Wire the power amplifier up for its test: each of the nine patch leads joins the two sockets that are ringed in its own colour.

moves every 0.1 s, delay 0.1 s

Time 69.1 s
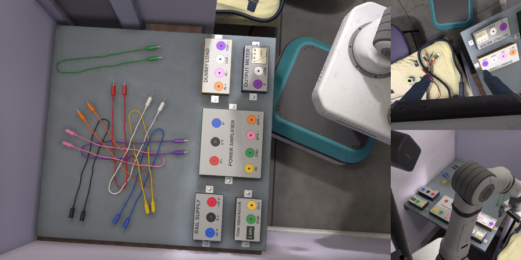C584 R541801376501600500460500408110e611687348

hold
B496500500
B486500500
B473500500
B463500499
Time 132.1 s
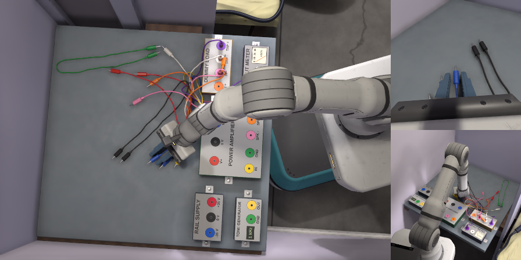C584 R468854266438565457443500582021e534727294

R500500500
hold
hold
hold
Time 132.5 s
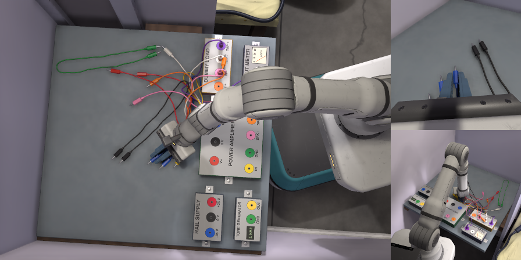C584 R468854266438565457443499582011e534727294

hold
hold
R501490501500501501500
R503478502500501502500
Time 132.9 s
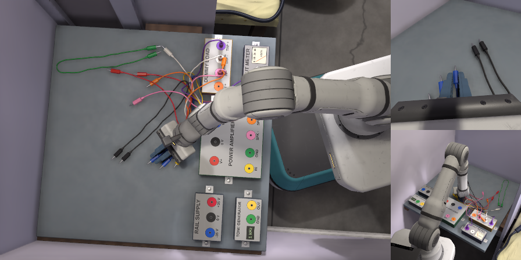C584 R468854266438565457443499582011e534727294

R509467504502499502500
R514460507506498502500
R522458512511497500500
R530460516516495498500
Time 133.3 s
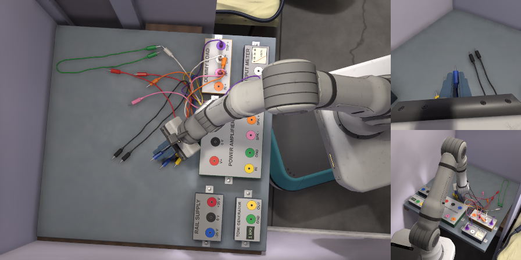C584 R473839269436566460442493581011e543716295

R535466518521493496500
R536472519525492494500
R535478518527491493500
R533484517527490492500
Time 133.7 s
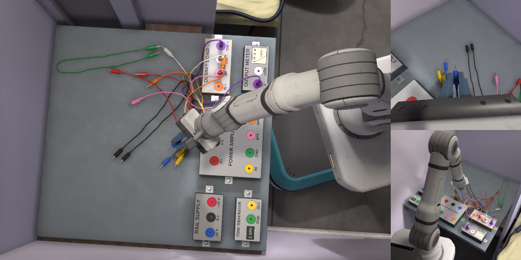C584 R487825276444580477433472569011e565700295

R530489516526489491500
R527492515526489490500
R525496513526489489500
R523499512525489488500
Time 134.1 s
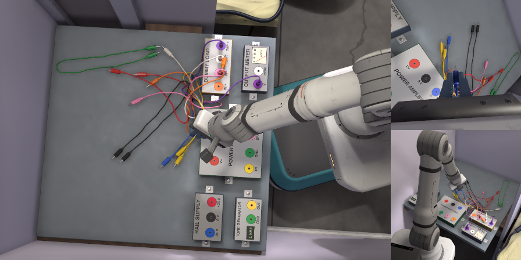C584 R500820284457590502419460543011e579693293

R520501511525490487500
R518503510524490487500
R516505509524490486500
R514508508523490486500
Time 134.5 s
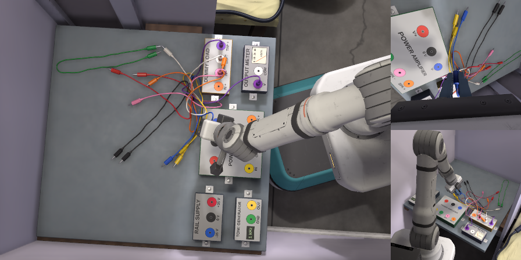C584 R508821288471591529407466516011e580693289

R512512507523490485500
R511516506522491484500
R508521504519493485500
R505525503514495488500
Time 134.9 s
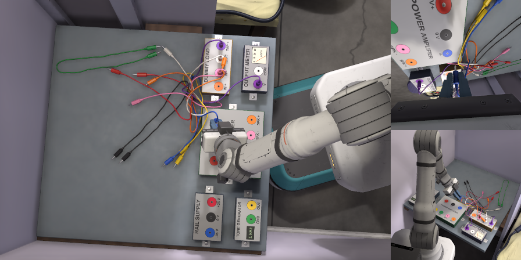C584 R513826291485582555401486494011e570699280

R502524502509497492500
R501520501504499495500
R501511500
R501504500500500499500
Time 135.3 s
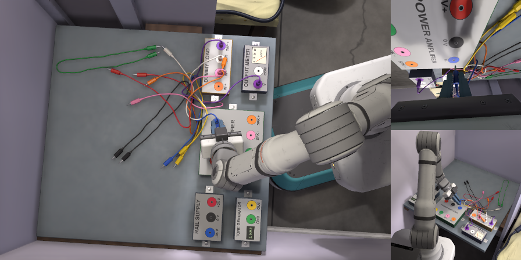C584 R514836292491576564401498489011e558708273

hold
hold
hold
R500503501
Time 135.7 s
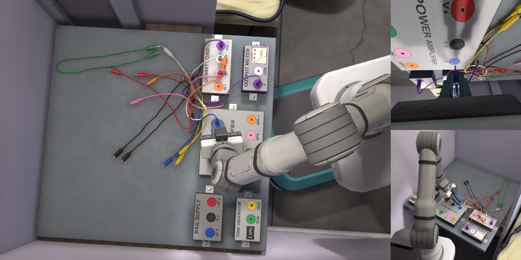C584 R514836292492576564401499489011e558709272

R500507502501500499500
R500508501
R500506500
R501504500
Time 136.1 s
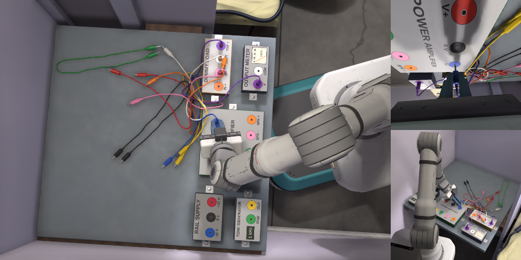C584 R514839292493576565401500489011e556710272

R500503500
R500502500
hold
hold
R500503500
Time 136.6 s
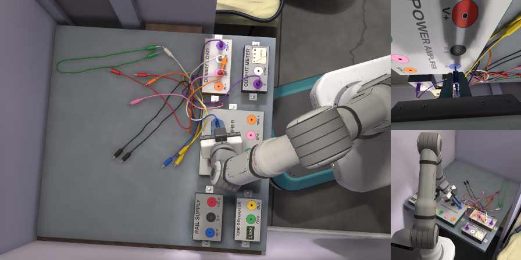C584 R514840292492576565401500489011e555711271

R499506500
R499509500
R499510500
R499510500
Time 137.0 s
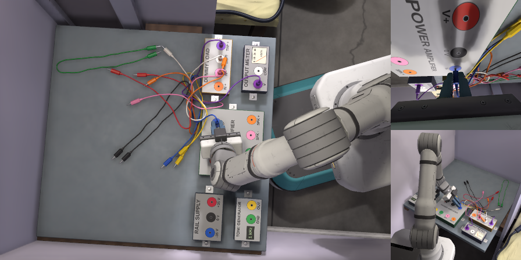C584 R514842292493575565401500489011e553713270

R499512500
R499510500
R499507500
R499502500
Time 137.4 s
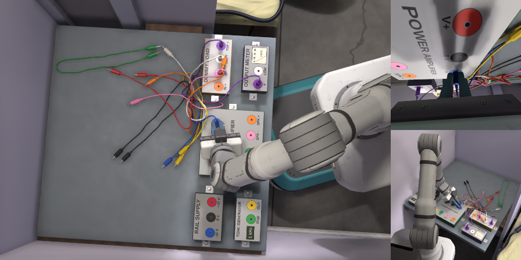C584 R514843292493574566401500489011e552714269

R499498500
R499497500
hold
hold
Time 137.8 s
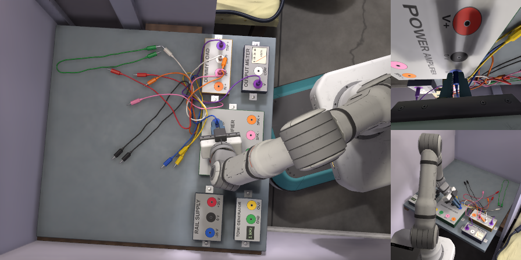C584 R514843292493576565401500489011e552714270

R500500500500500500500
hold
hold
hold
R500500500500500500510
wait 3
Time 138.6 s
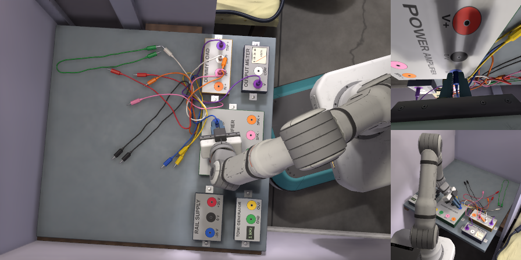C584 R514843292493576565401500489013e552714270

hold
hold
R500497499
R500491495
R501485490
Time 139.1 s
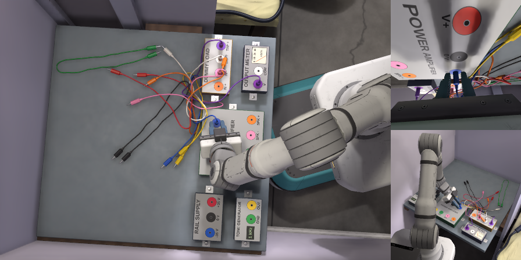C584 R514843292493576565401500489021e553713270

R502481486
R500477487499500502500
R496472494496501508500
R491470505491503514500
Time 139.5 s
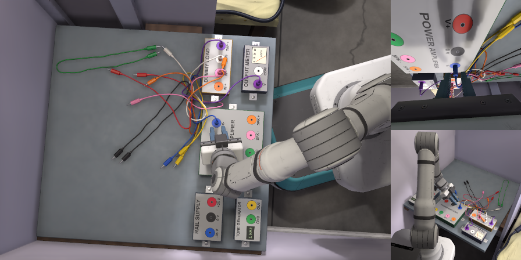C584 R514835287492576564401499489021e559709270

R486472513487505519500
R482478518484507521500
R480484520481509521500
R479487522480510520500
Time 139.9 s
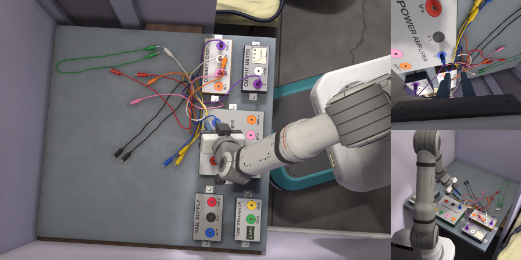C584 R509824291476583551404472499021e571698281

R478490524479511519500
R477492524478512517500
R477495525477513514500
R477496526477513512500
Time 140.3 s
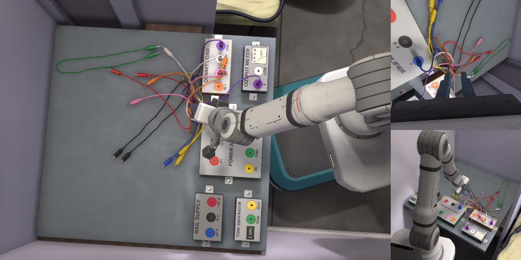C584 R500820301459586529417451526021e577694293

R477498528476513510500
R476500528475513509500
R475503529474512506500
R475505529474511503500
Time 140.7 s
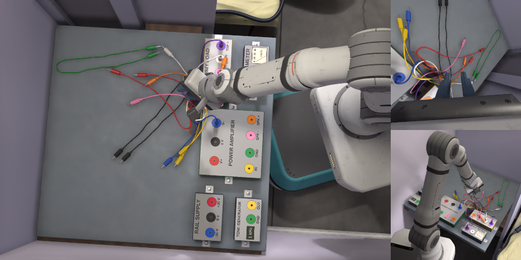C584 R490819312450586507433456559021e575694303

R475510530473510499500
R475515530474509497500
R479521527478507496500
R484523520484504495500
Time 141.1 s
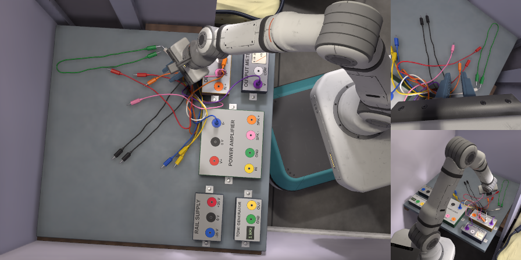C584 R479824325449584482444483581021e564702317

R491522511491502496500
R496518505496501498500
R498509502499501499500
hold
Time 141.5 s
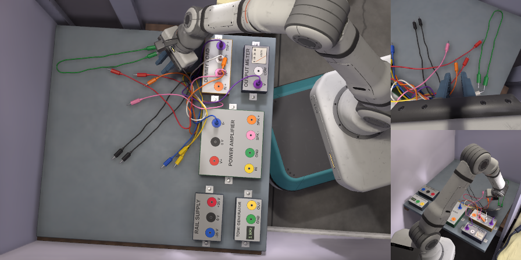C584 R474833330453583470447500585021e554711326

hold
hold
R491505493498500504496
R482511486495500509500
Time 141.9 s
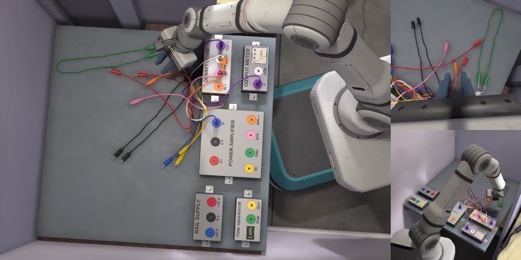C584 R474834331453583470447501585021e554711326

R481521486493500512500
R484527489492500514500
R490530494493500513500
R495530498495500510500
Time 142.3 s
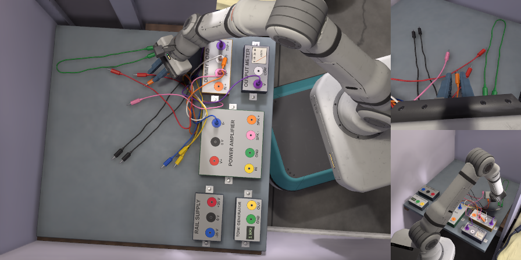C584 R467842325441571463447500585017e546720329

R499524500
R500518500
R500510500
R500505500
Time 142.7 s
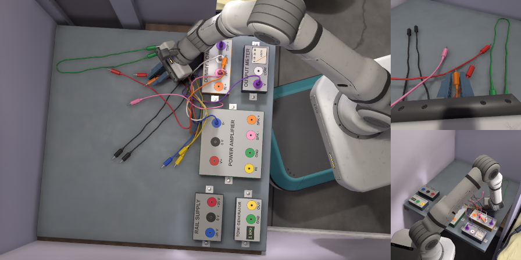C584 R465852325435564460447499585017e539730333

R501502500
hold
hold
R500500500500500500483
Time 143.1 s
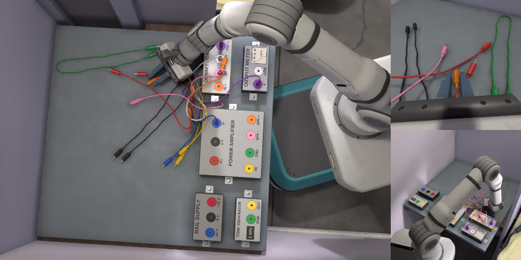C584 R466854325435564460447499585017e538731333

hold
hold
hold
hold
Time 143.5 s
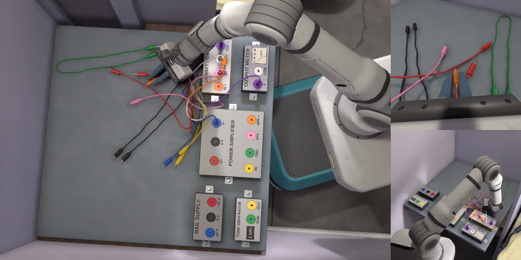C584 R466854325435564460447499585011e538731333

hold
R505498503
R508495505
R507487504500500501500
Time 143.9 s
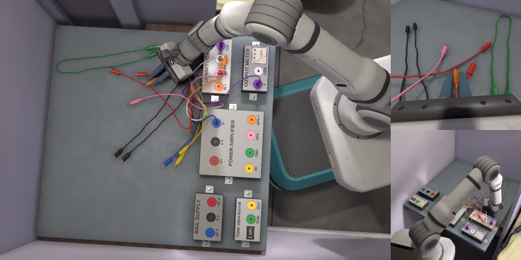C584 R466854325435564460447499585011e539731334

R505478501501500502500
R507467499503500503500
R510458497506501503500
R517454495511501501500
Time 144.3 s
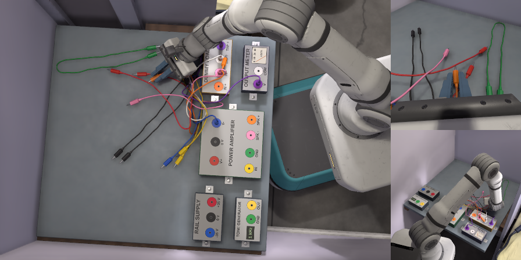C584 R469845326433563461447496585011e544723332

R524454493515501498500
R530458491519501496500
R534462491523501494500
R536469490526500491500
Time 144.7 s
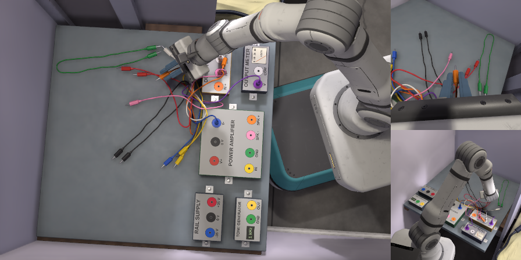C584 R479826323433571477448479583011e561704320

R536475490525500489500
R527485493519500490500
R515493497512500493500
R509498498508500494500
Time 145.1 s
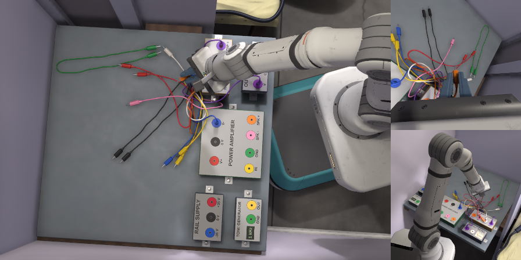C584 R493815320443582503444459572011e581692307

R510498496507499494500
R512496496507499494500
R511496497508499494500
R515497496511499489500
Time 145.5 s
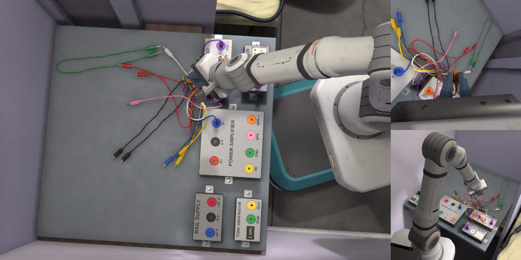C584 R497813319450586513440456567011e585691304

R522498495516499483500
R525500494517499478500
R523503494516499476500
R520508495514500474500
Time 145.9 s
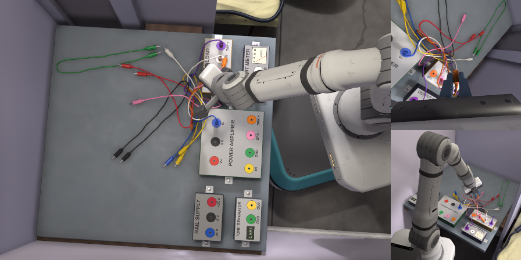C584 R506812317470590530429457556011e586690299

R517512496513501473500
R514519498511502473500
R512525498510503472500
R509531499507502476500
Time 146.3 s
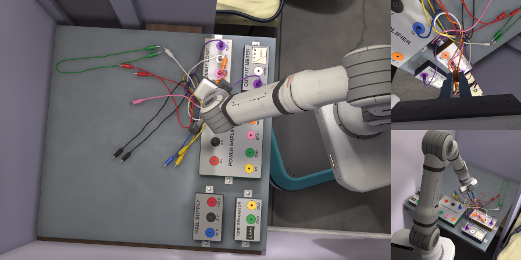C584 R513817315505588548417477550011e571696294

R505534499505502482500
R503531501503501488500
R501524501501500493500
R501517503
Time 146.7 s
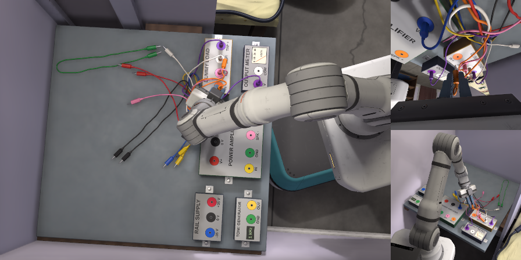C584 R516831315530578554414497552011e551709291

R501513507
R500506511500500500500
R500499513
R501496509
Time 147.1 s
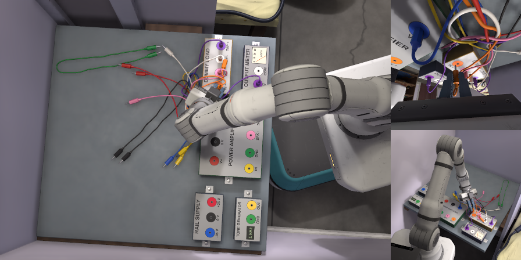C584 R516837317532577554414500551011e547713292

R501498504
hold
hold
R500503499
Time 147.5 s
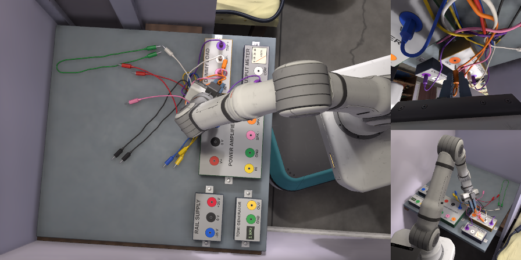C584 R516836320532577554414500551011e547712293

R499506498499500499500
R499507499
R499506500
R500504500
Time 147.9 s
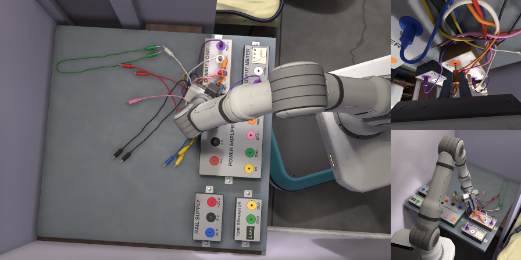C584 R516838319533577554414501551011e546714293

R500503500
R500502500
hold
hold
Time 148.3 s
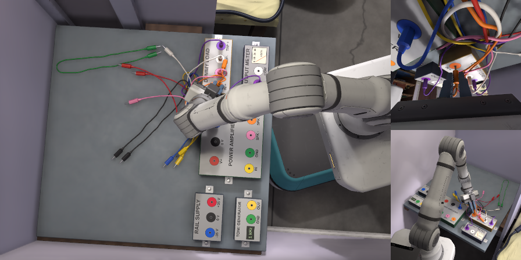C584 R516839319533577554414501551011e545715293

R500503500
R500506500
R500508500
R500509500
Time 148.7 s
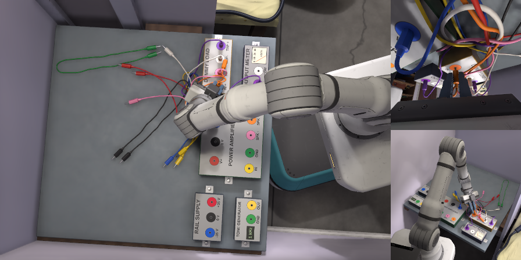C584 R516841320533577554414501551011e544716293

R500510500
R500511500
R500508500
hold
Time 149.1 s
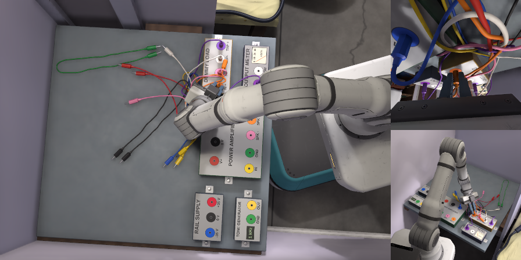C584 R516843319533577555414501551011e542717292

R500503500
R500498500
hold
R500497500
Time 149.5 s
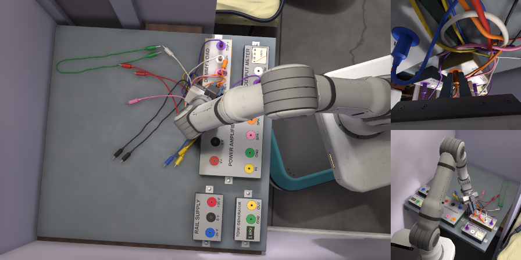C584 R516843320533577554414501551011e543717292

hold
hold
R500500500500500500500
hold
hold
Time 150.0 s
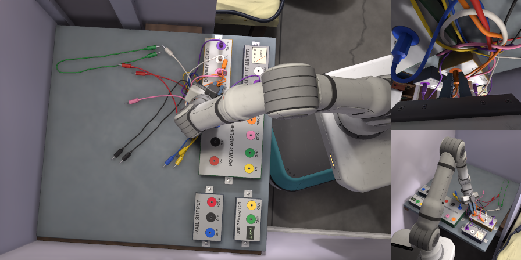C584 R516843320533578553414501552011e543717293

hold
R500500500500500500510
hold
hold
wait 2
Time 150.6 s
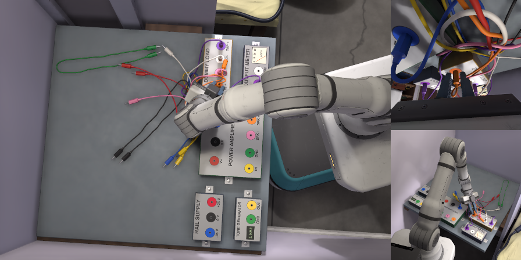C584 R516843320533578553414501552021e543717293

hold
R500497499
R498492496
R495486491501500500500
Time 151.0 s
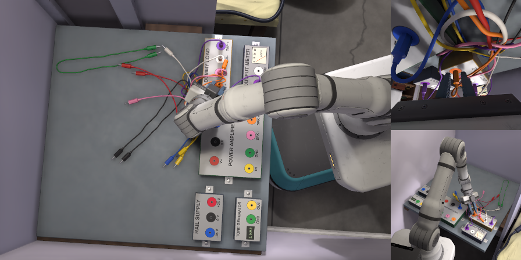C584 R516842319533578553414501552021e543716293

R493481488
R491476488500500502500
R488469491499498506500
R487465495499493508500
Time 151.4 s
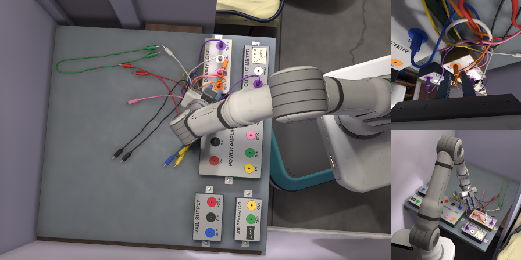C584 R513835315532578554414500551021e547713291

R488464499500484509500
R490468501502475508500
R493475502503471506500
R495481502503470504500
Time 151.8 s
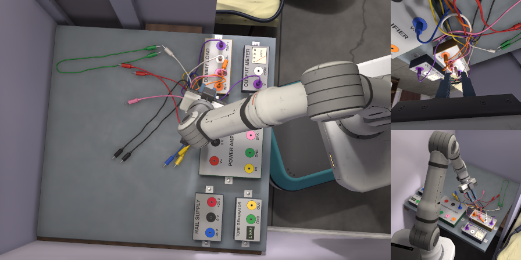C584 R508820314510581558406489531021e561702290

R496485503503470502500
R498488504503470501500
R499490505503470500500
R500491505503470500500
